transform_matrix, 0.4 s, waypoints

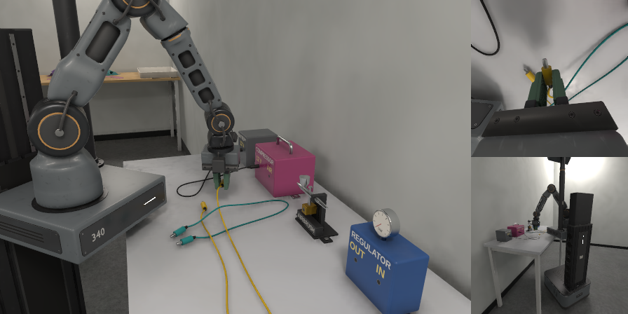R 292 297 73, -3 13 -99, 95 30 1, 13. Base. Camera 710 -530 469, -39 86 -33, 91 42 0
matrix: -0.300 0.953 -0.033 0.292 0.944 0.301 0.134 0.297 0.138 0.009 -0.990 0.073; gripper: 0.013
base: 0.000 0.000 0.000

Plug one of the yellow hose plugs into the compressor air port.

matrix: 0.373 0.926 0.056 0.301 0.918 -0.377 0.127 0.348 0.138 0.004 -0.990 0.080; gripper: 0.000
